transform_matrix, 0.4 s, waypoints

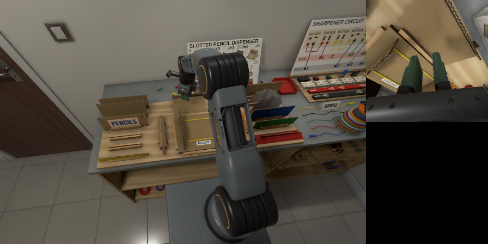R 597 55 135, 0 0 -100, 87 -49 0, 20. Base. Head -8 55. Camera 11 156 753, 57 -8 -82, -14 -99 0
matrix: 0.492 0.871 -0.001 0.597 0.871 -0.492 0.002 0.055 0.001 -0.002 -1.000 0.135; gripper: 0.020
base: 0.000 0.000 0.000
head: -0.141 0.959

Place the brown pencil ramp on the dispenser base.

matrix: 0.006 1.000 0.003 0.670 1.000 -0.006 0.001 0.033 0.001 0.003 -1.000 0.094
head: -0.142 0.959
